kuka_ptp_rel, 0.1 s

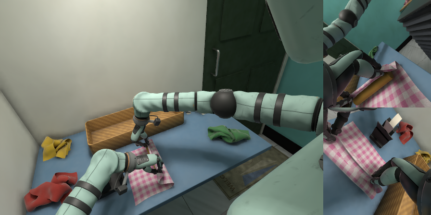R joints 92 4 -63 37 108 -89 -10, 566 88 838, -4 -38 -93, 8 92 -38, 0, tips 12 32 106, 18 42 105, 4 40 105. L joints 41 55 -38 108 127 -67 -42, 421 103 838, -3 -37 -93, 8 93 -37, 0, tips 13 -32 105, 19 -41 105, 5 -40 106. Torso joints 197. Base. Camera 64 246 1370, 74 -37 -56, -49 -87 -8

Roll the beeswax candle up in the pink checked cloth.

R: PTP_REL {A1 -0.06, A2 -0.37, A3 -0.03, A4 -0.52, A5 -0.18, A6 0.27, A7 -0.29}
R: GRIP(0.1)
L: PTP_REL {A1 -0.24, A2 0.43, A3 -0.11, A4 0.62, A5 -1.19, A6 0.94, A7 1.03}
L: GRIP(0.3)
